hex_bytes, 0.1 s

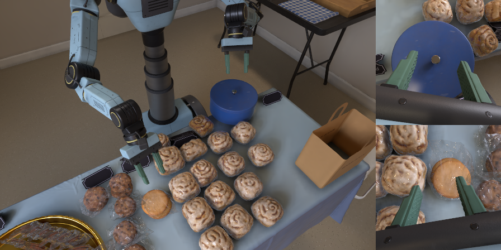R -117 692 391, 33 81 -48, -74 -10 -66, 51. L 183 615 809, 4 81 -58, -100 0 -7, 60. Camera 809, -1 76 65, 100 2 0

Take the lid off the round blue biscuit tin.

800800800800800800890800800800800800800746
